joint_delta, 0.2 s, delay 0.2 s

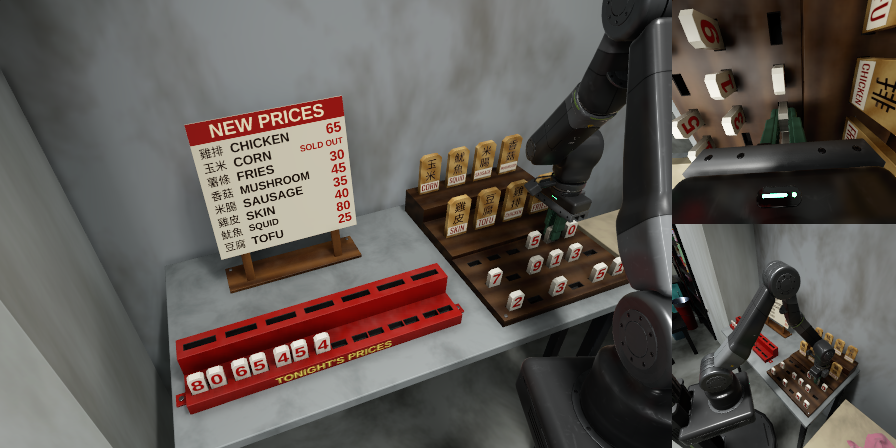R joints -2 47 95 0 38 -109, 524 -53 14, 0 0 -100, 93 36 0, 11. Torso joints 490. Base. Camera -294 399 685, 79 5 -61, 3 -100 -5

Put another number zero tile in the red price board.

R500478500500521500489 B500500500
